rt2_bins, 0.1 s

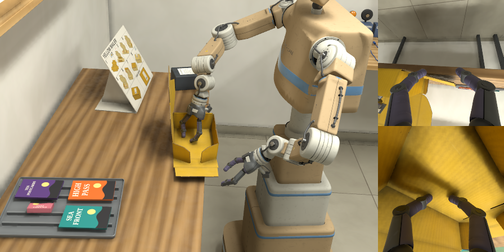R 451 -35 18, 26 18 -95, -61 79 -2, 32, tips 0 -26 145, 0 23 145. L 331 230 13, 69 -26 -68, 23 96 -13, 60, tips 0 39 146, 0 -38 147. Base. Camera 596 1700 1048, -7 -87 -49, -100 7 3

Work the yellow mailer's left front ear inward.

0 128 128 128 128 128 128 146 128 128 128 128 128 128 127 125 118 136 122 139 133 128 128 128 128 128 128 128 128 128
